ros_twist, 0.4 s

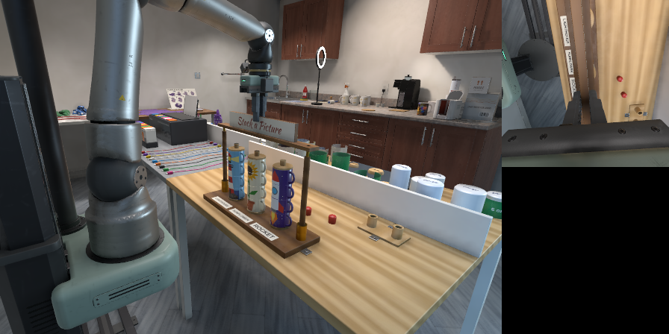R 461 58 335, 0 0 -100, 100 1 0, 11. Base. Camera -58 -618 455, 56 77 -31, 81 -58 1

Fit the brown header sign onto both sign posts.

twist: {linear: {x: 0.000, y: 0.000, z: -0.041}, angular: {x: 0.00, y: 0.00, z: 0.00}}
gripper: {position: 0.000}
cmd_vel: {linear: {x: 0.000, y: 0.000}, angular: {z: 0.000}}
